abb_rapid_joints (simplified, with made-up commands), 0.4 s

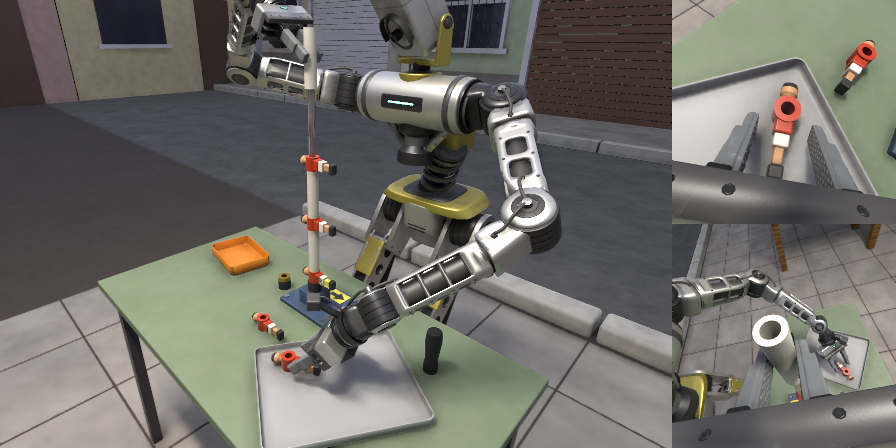R joints 105 46 -63 106 -48 71 -18, 358 -38 1198, 0 81 -58, 100 0 -1, 23. L joints 57 38 -93 71 -64 25 -60, 525 113 660, 30 -64 -71, -90 -43 1, 51. Torso joints 337. Base. Camera 913 600 1224, -64 -65 -41, -71 70 1
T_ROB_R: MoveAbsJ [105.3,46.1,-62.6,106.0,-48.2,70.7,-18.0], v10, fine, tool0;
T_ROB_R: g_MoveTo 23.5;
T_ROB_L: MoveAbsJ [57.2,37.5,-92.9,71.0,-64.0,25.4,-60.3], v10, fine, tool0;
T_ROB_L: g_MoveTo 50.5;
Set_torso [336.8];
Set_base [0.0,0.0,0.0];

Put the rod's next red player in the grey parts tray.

T_ROB_R: MoveAbsJ [112.9,43.4,-59.9,94.5,-43.3,80.1,-17.6], v200, fine, tool0;
T_ROB_R: g_MoveTo 18.1;
T_ROB_L: MoveAbsJ [71.2,46.6,-100.8,90.3,-71.2,26.7,-44.4], v300, fine, tool0;
Set_base [-0.1,0.0,0.0];
